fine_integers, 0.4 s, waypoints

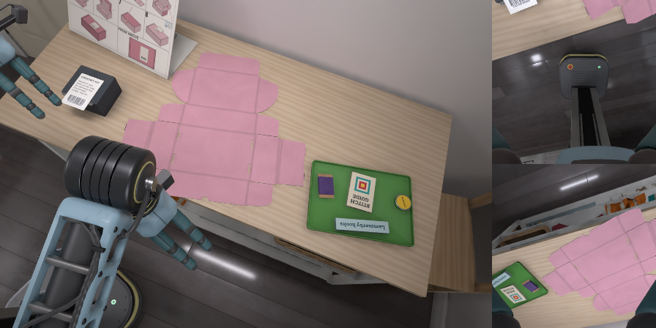R 485 -292 343, 0 0 -100, 0 100 0, 112, tips 19 -95 113, 19 94 113, -19 94 113, -19 -94 113. L 502 95 352, 0 0 -100, 0 -100 0, 112, tips 19 95 113, 19 -94 113, -19 -94 113, -19 94 113. Base. Camera 476 -452 862, 33 20 -92, 63 -77 6
48518,-29204,34303,7,-31407,38,11170,1856,-9464,11279,1857,9421,11328,-1857,9421,11328,-1857,-9421,11328,50187,9529,35218,31397,7,-11,11170,1856,9463,11265,1857,-9443,11277,-1857,-9443,11276,-1857,9449,11274,0,0,0

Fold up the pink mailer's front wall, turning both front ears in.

48624,-29467,34206,8,-31401,-12,11170,1856,-9412,11343,1857,9375,11344,-1857,9375,11344,-1857,-9375,11344,50254,9328,35172,31431,13,-10,11170,1856,9411,11278,1857,-9472,11248,-1857,-9472,11248,-1857,9479,11245,3192,-6801,745
